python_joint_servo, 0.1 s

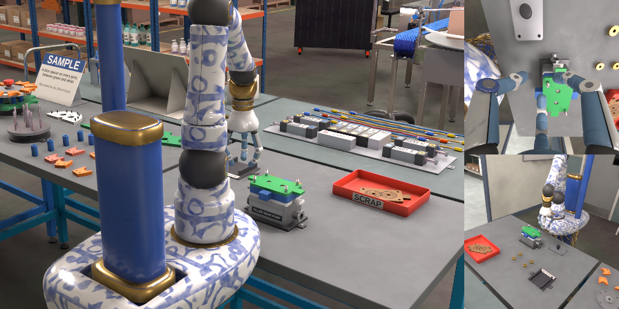R joints -28 3 -6 129 0 48 51, 358 117 171, 0 -1 -100, 87 -49 1, 44, tips 0 -32 147, 25 14 146, -25 14 147. Torso joints 579. Base. Camera -877 -813 784, 73 58 -36, 62 -79 1
arm.servo_j([-0.485, 0.059, -0.107, 2.251, -0.004, 0.833, 0.889])
arm.gripper.move(0.044)
arm.move_thumb(0.000, -0.032, 0.147)
arm.move_index(0.025, 0.014, 0.146)
arm.move_middle(-0.025, 0.014, 0.147)
torso.move(0.579)
base.move(0.000, 0.000, 0.000)

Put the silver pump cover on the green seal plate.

arm.servo_j([-0.566, 0.104, -0.036, 2.247, 0.005, 0.792, 1.035])
arm.gripper.move(0.038)
arm.move_thumb(0.000, -0.029, 0.146)
arm.move_index(0.022, 0.013, 0.146)
arm.move_middle(-0.021, 0.013, 0.146)
